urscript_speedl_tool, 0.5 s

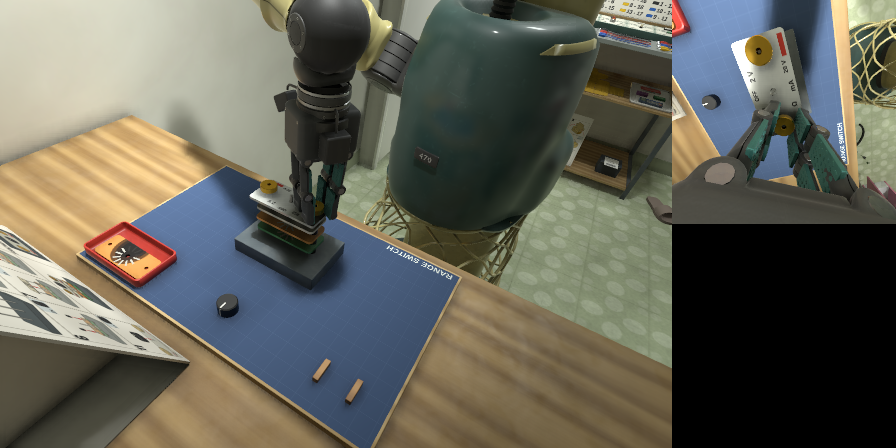R 5 354 454, 0 100 0, 90 0 44, 22. Camera 1291, 6 65 76, 100 -10 0

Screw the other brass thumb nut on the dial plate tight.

speedl(in_tool([0.002, 0.001, 0.000, -0.01, 0.00, 2.09]), a=5)
rq_move(255)
